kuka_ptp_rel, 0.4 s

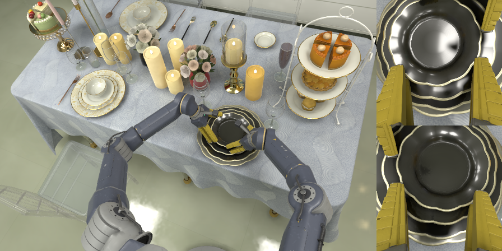R joints 79 -12 -124 50 -61 33 -48, 641 259 42, 7 55 -83, 99 -13 0, 110. L joints 29 47 -30 83 -125 81 -75, 619 377 43, 27 -49 -83, -87 -49 0, 110. Camera 166 -79 1278, 27 41 -87, 66 -74 -14

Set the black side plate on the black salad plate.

R: PTP_REL {A1 0.77, A2 1.14, A3 -0.35, A4 2.20, A5 -0.21, A6 -0.97, A7 1.13}
L: PTP_REL {A1 -0.41, A2 0.81, A3 0.33, A4 0.21, A5 0.72, A6 0.02, A7 -0.48}
